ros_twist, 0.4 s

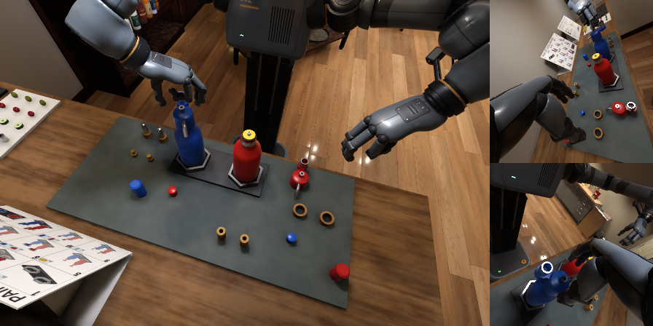R 508 -121 286, 0 0 -100, -44 90 1, 66, tips 16 5 123, 27 88 124, 6 88 125, -13 40 67. L 539 318 309, 0 0 -100, -51 86 0, 68, tips 16 -4 123, 27 -89 124, 6 -89 125, -13 -41 66. Base. Camera 910 147 704, -54 -13 -83, -28 96 4

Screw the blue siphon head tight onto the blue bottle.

right_twist: {linear: {x: -0.002, y: -0.001, z: -0.084}, angular: {x: 0.00, y: 0.00, z: 0.00}}
right_gripper: {position: 0.066}
right_thumb: {thumb_x: 0.000, thumb_y: 0.000, thumb_z: 0.000}
right_index: {index_x: 0.000, index_y: 0.000, index_z: 0.000}
right_middle: {middle_x: 0.000, middle_y: 0.000, middle_z: 0.000}
right_ring: {ring_x: 0.000, ring_y: 0.000, ring_z: 0.000}
left_twist: {linear: {x: 0.000, y: 0.000, z: 0.000}, angular: {x: 0.00, y: 0.00, z: 0.00}}
left_gripper: {position: 0.069}
left_thumb: {thumb_x: 0.000, thumb_y: 0.000, thumb_z: 0.000}
left_index: {index_x: 0.000, index_y: 0.000, index_z: 0.000}
left_middle: {middle_x: 0.000, middle_y: 0.000, middle_z: 0.000}
left_ring: {ring_x: 0.000, ring_y: 0.000, ring_z: 0.000}
cmd_vel: {linear: {x: 0.000, y: 0.000}, angular: {z: 0.000}}
